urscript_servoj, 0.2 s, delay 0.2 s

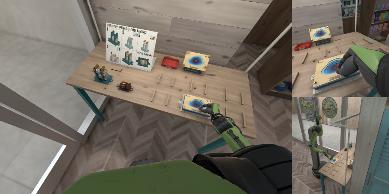R joints -23 40 93 -24 104, 427 -412 75, 55 35 -76, 54 -84 -1, 1, tips 15 36 124, 16 58 125, 7 45 63, -10 43 56. Torso joints 901. Base. Head -8 58. Camera 118 -11 782, 53 -7 -85, -14 -99 0
servoj([-0.3988, 0.7040, 1.6319, -0.4209, 1.8133])
rq_move(253)
set_thumb([0.015, 0.036, 0.124])
set_index([0.016, 0.058, 0.125])
set_middle([0.007, 0.045, 0.063])
set_ring([-0.010, 0.043, 0.056])
set_torso([0.901])
set_base([0.000, 0.000, 0.0000])
set_head([-0.1411, 1.0106])

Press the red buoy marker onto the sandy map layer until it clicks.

servoj([-0.4004, 0.7022, 1.6247, -0.4144, 1.8040])
rq_move(255)
set_thumb([0.016, 0.047, 0.120])
set_index([0.018, 0.048, 0.122])
set_ring([-0.010, 0.043, 0.055])
